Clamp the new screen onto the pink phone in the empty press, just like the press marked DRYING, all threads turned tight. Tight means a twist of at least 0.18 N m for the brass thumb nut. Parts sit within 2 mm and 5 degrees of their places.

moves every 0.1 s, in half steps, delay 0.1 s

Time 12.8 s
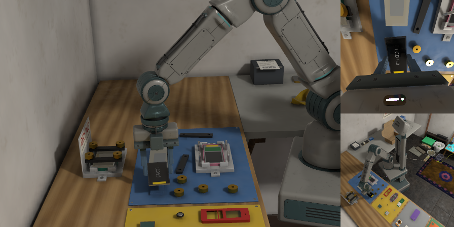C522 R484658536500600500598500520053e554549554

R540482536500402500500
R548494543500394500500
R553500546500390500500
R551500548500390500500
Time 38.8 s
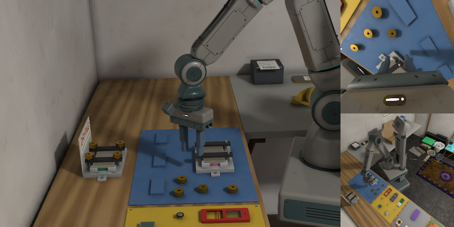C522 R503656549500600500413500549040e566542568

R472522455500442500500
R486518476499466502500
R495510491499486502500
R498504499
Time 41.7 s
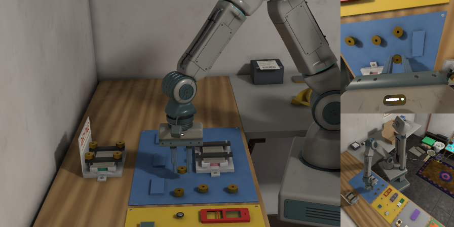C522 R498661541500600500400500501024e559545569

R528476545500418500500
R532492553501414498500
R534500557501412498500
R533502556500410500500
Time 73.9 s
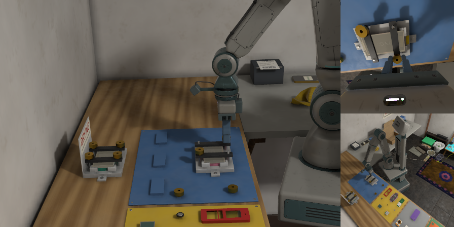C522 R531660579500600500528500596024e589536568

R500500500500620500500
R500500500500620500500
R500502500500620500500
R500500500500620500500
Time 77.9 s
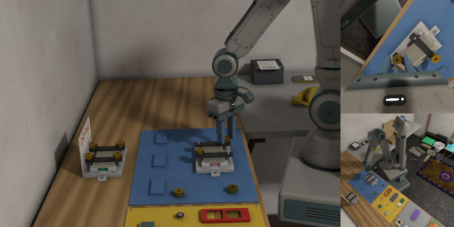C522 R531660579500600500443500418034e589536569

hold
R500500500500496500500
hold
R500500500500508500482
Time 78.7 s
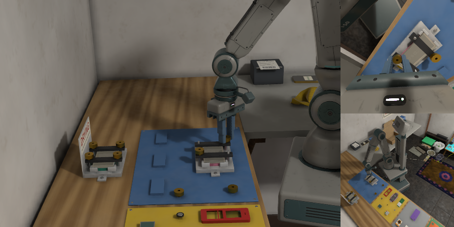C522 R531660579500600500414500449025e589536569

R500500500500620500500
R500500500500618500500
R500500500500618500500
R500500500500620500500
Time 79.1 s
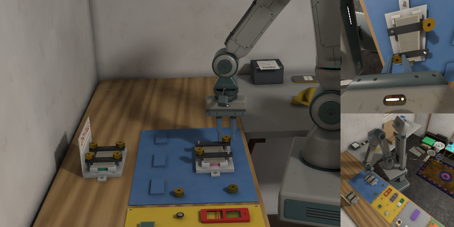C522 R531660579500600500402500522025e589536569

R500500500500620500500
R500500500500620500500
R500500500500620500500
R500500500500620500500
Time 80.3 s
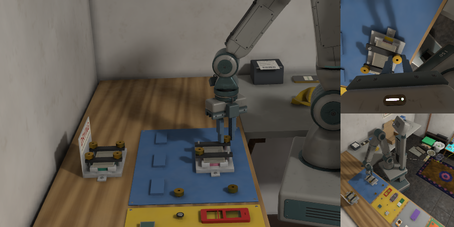C522 R531660579500600500595500530025e589536568

R500500500500618500500
R500500500500618500500
R500500500500620500500
R500500500500620500500
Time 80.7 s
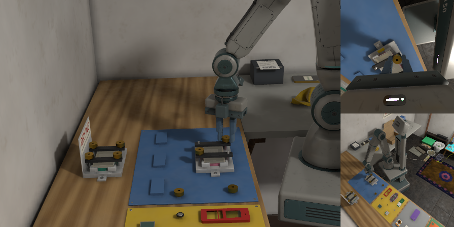C522 R531660579500600500579500438025e589536568

R500500500500620500500
R500500500500612500510
R500500500500576500509
hold
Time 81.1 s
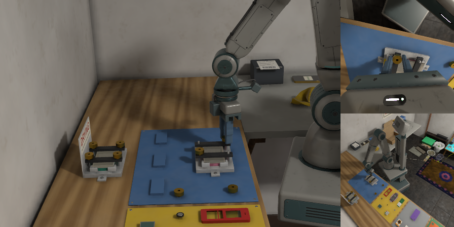C522 R531660579500600500516500401034e589536568

R500500500500464500500
R500500500500410500500
R500500500500384500500
R500500500500380500500
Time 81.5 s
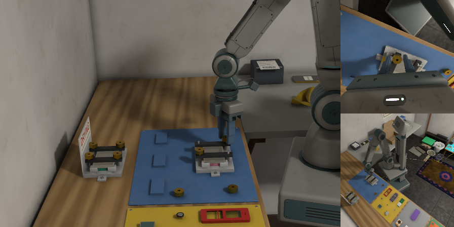C522 R531660579500600500552500415034e589536568

R500500500500380500500
R500500500500380500500
R500500500500380500500
R500500500500380500500
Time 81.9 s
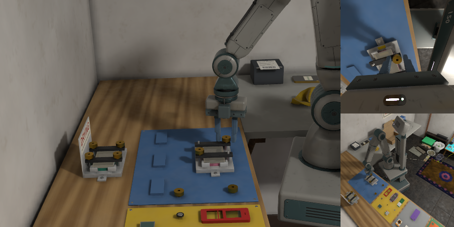C522 R531660579500600500600500496034e589536568

R500498500500378500500
R500498500500378500500
R500500500500380500500
R500500500500380500500
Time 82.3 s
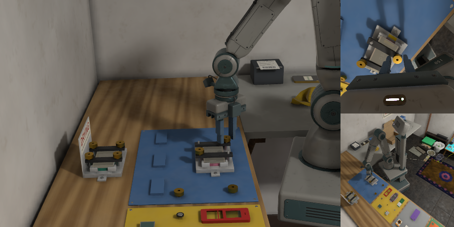C522 R531660579500600500574501567034e589536568

R500500500501380498500
R500500500501380498500
R500500500500380500500
R500500500500380500500
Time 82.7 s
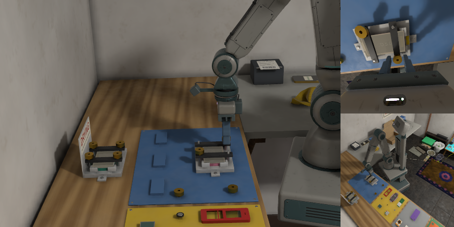C522 R531660579500600500485500599034e589536569

R500500500500380500500
R500500500500380500500
R500500503500380500500
R502500501500380500500
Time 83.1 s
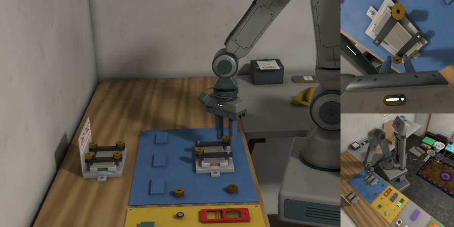C522 R531660579500600500415500552034e589536569

R500500500500378500500
R500500500500378500500
R500500500500380500500
R500500500500380500500
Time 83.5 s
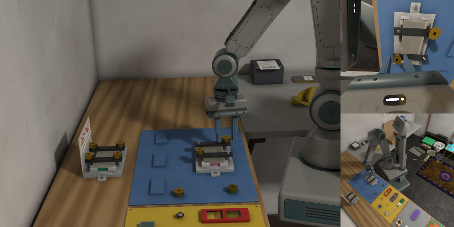C522 R531660579500600500402500478034e589536569

R500500500500380500500
R500500500500388500500
R500500500500428500500
hold
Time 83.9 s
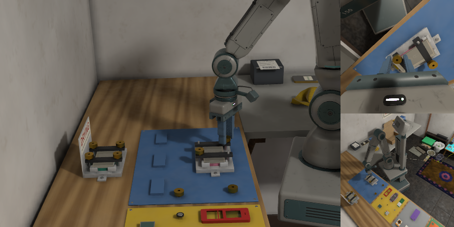C522 R531660579500600500452500412034e589536569

R500500500500496500500
hold
R500500500500508500482
R500500500500548500500
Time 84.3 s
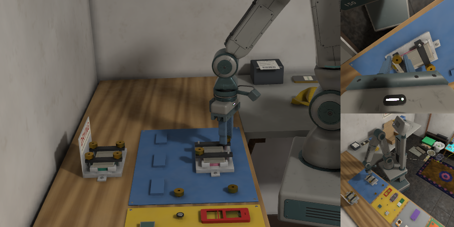C522 R531660579500600500452500412026e589536569

R500500500500592500500
R500500500499614502500
R500500500500620500500
R500500500500620500500
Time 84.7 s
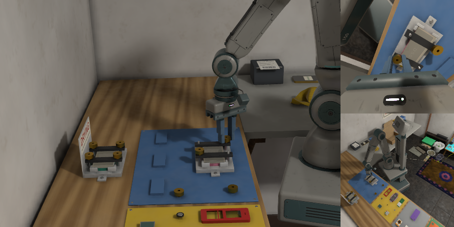C522 R531660579500600500405500469025e589536569

R500500500500620500500
R500500500500620500500
R500500500500620500500
R498500499500618500500
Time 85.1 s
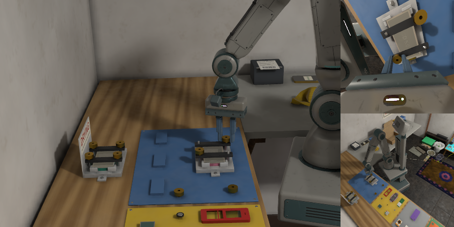C522 R531660579500600500410500543025e589536569

R498500499500618500500
R498500499500620500500
R498500499500620500500
R498500499500620500500
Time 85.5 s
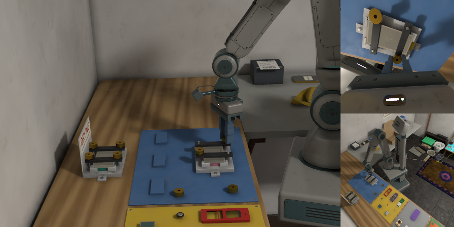C522 R531660579500600500485500599025e589536569

R500500500500620500500
R500500500500620500500
R500500500500618500500
R500500500500618500500
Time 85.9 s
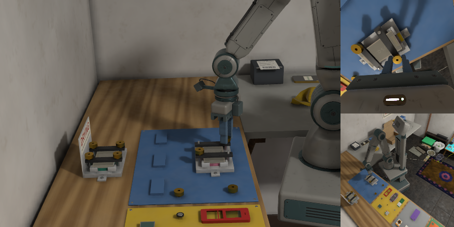C522 R531660579500600500566500575025e589536568

R500500500500620500500
R500500500500620500500
R500500500500620500500
R500500500500620500500
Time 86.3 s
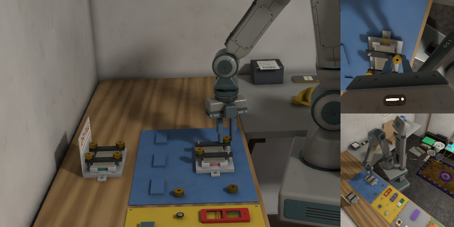C522 R531660579500600500600500498025e588536568

R500500500500620500500
R500500500500620500500
R500500500500618500500
R500500500500618500500
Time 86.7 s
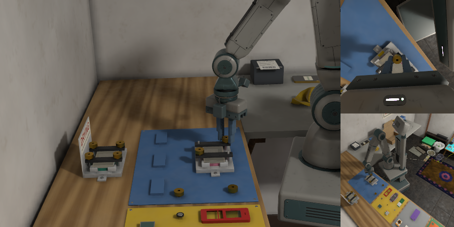C522 R531660579500600500571500430025e588536568

R500500500500612500510
R500500500500578500500
R500500500500530500500
R500500500500464500500
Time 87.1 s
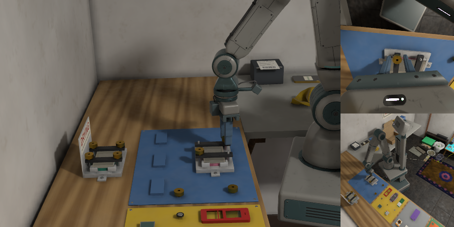C522 R531660579500600500513500401035e588536568

R500500500500410500500
R500500500500384500500
R500500500500380500500
R500498500500380500500
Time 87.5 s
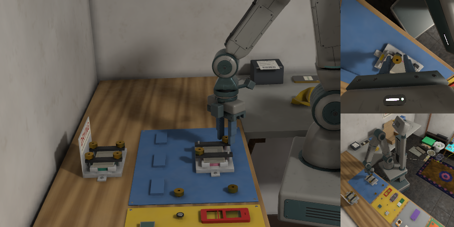C522 R531661579500600500569500428035e588536568

R500498500500380500500
R500500500500380500500
R500500500500380500500
R500500500500378500500
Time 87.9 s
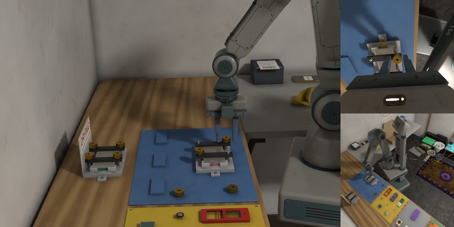C522 R531660579500600500600500507035e589536568

R500500500500378500500
R500500500500380500500
R500500500500380500500
R500500500501380498500
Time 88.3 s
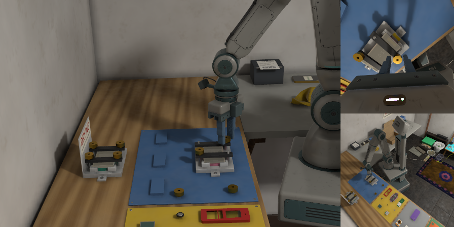C522 R531660579499600499549501587035e589536568

R500500500501380498500
R500500500500380500500
R502500501500380500500
R500500500500380500500
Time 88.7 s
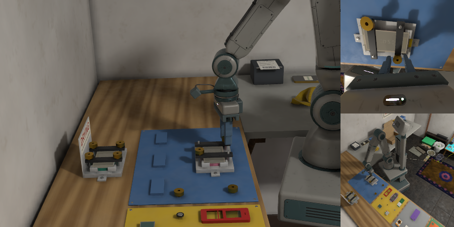C522 R531660579500600500475500597035e588536569

R500500500500380500500
R500500500500380500500
R500500500500380500500
R500500500500378500500
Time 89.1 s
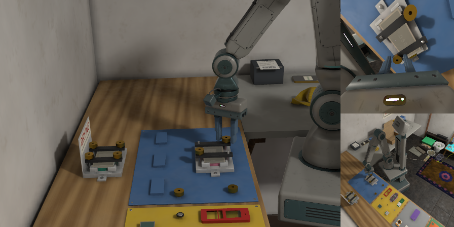C522 R531660579500600500410500543035e589536569

R499500502500378500500
R500500500500380500500
R500500500500380500500
R500500500500380500500
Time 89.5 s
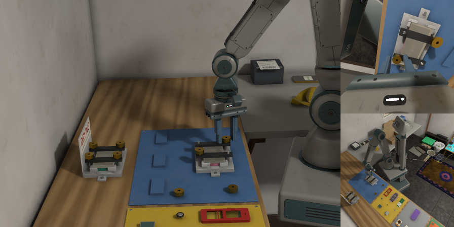C522 R531660579500600499409500458035e588536569

R500500500500388500500
R500500500500428500500
hold
R502500501500496500500
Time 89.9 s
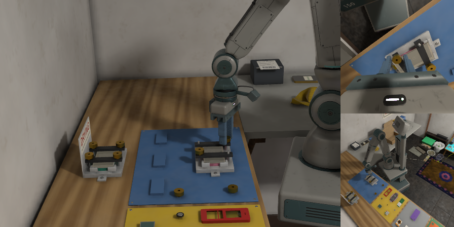C522 R531660579500600500454500411035e588536569

hold
hold
R500500500500548500482
R500500500500596500500
R500500500500618500500
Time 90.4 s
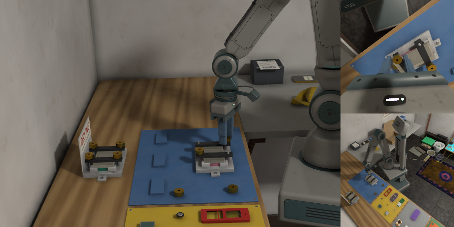C522 R531661579500600500435500424025e588536569

R500500500500620500500
R500500500502620501500
R500500500502620501500
R500500500500620500500
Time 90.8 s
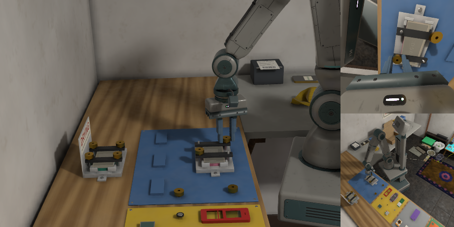C522 R531661579500600500401500490025e588536569

R500500500499620502500
R500500500499618502500
R500500500500618500500
R500500500500620500500
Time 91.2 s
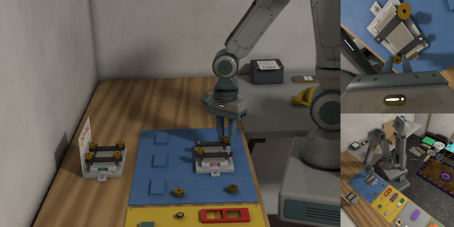C522 R531661579500600500436500577025e588536569

R500500500500620500500
R500500500500620500500
R500500500500620500500
R500500500500620500500
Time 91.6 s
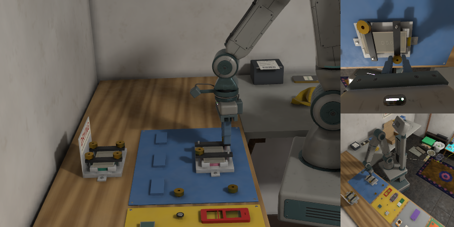C522 R531661579500600500507500600025e588536569

R500500500500618500500
R500500500500618500500
R500500500500620500500
R500500500500620500500
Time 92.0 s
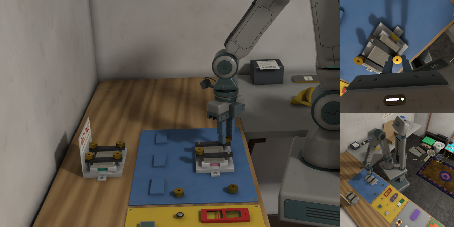C522 R531661579500600500580500560025e588536568

R500500500500620500500
R500500500500620500500
R500498500500620500500
R500500500500620500500
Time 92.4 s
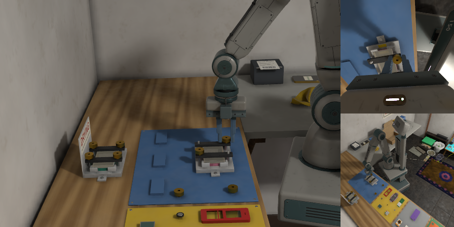C522 R531661579500600500597500477025e588536568

R500500500500618500500
R500498500500618500500
R498498499500612500510
R500498500500578500509
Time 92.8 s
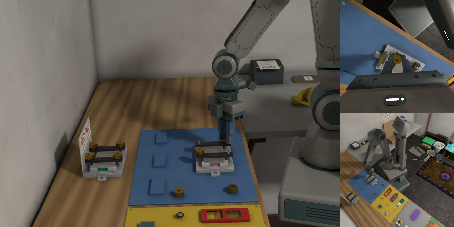C522 R531661579500600500536500407027e588536568

R500500500500538500500
R500500500500512500500
hold
R500500500
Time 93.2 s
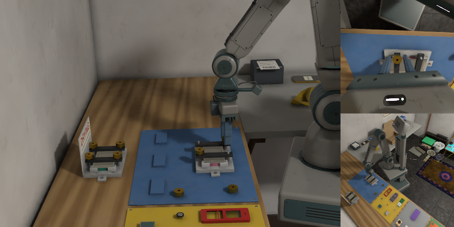C522 R531661579500600499510500400034e588536568

hold
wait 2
R500490500500498500500
R500478500500492500500
R499468494500472500500
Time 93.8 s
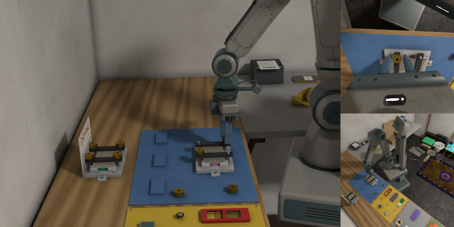C522 R531659579500600500511500401034e589536568

R497468485500448500500
R495480468500424500500
R493492454500406500506
R494498439500398500500
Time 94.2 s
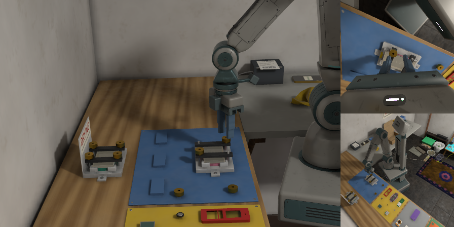C522 R530654574500600500552500414034e594535567

R497500429500396500500
R501500424500396500500
R501500424500396500500
R501500424500396500500
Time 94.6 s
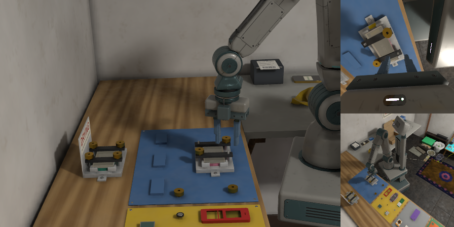C522 R530654557500600500599500483040e594535564

R501500424500396500500
R498500425498396499500
R497500426498396499500
R497502426500396500500
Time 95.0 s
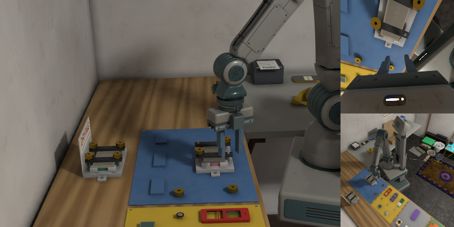C522 R530654543500600500588500548040e592535563

R498506428500396500500
R496520436500400500500
R497532449498410499500
R499532466498434499500
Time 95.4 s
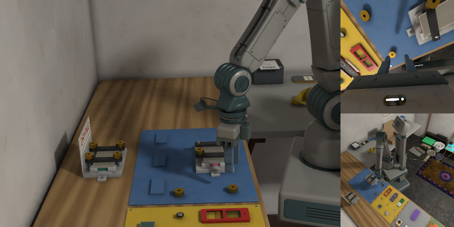C522 R530657529500600500532500595040e586536560

R501522483500462500500
R501510493499484502500
hold
hold
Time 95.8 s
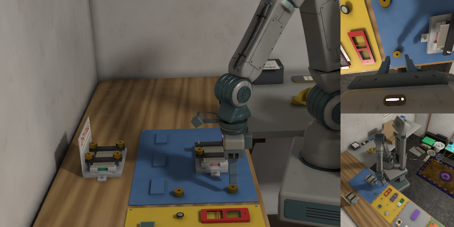C522 R530661525500600500507500600040e580537558

R499500502500500500500
hold
R500502500
R500512500500494500500
R500526500500488500500
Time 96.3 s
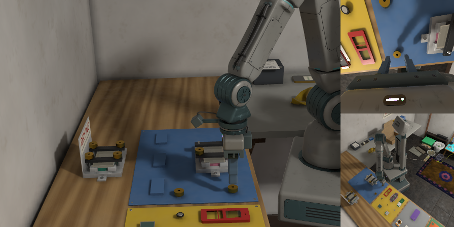C522 R530661525500600500507501600040e580537558

R500534500500486500500e464510500
R501536498500488500500
R500528500
R500518500
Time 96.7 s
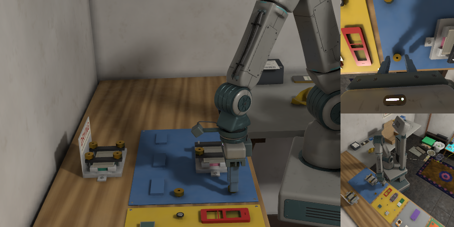C522 R530667525500600500498500600040e573539558

hold
hold
hold
R502500501500500500477
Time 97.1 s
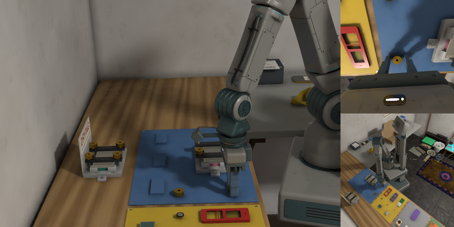C522 R530670525500600500497500600040e571540557

hold
R500500500
hold
R500500500500500500491
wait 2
R500490500
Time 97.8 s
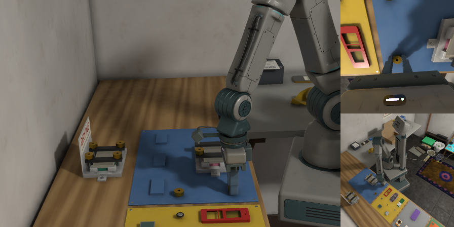C522 R530670525500600500497500600024e571540557

R500476500500498500500
R502454504500488500500
R501436511500472500500
R500432523500444500500
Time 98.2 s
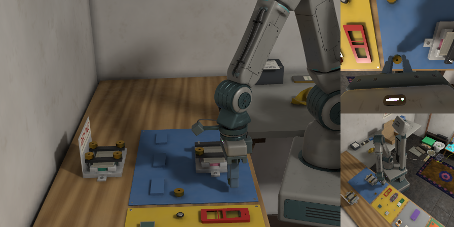C522 R530663526500600500491500600024e576538559

R500442533500418500500
R501466544501402498500
R504486554503394500500
R503498558500392500500
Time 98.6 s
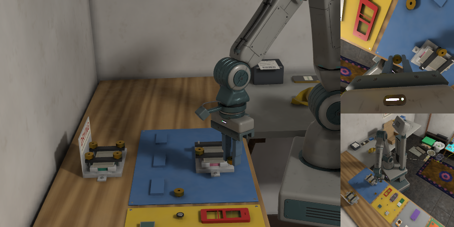C522 R530653534500600500436500577024e589536562

R502498560500392500500
R502500560502392501500
R503500558502390501500
R503500558500390500500
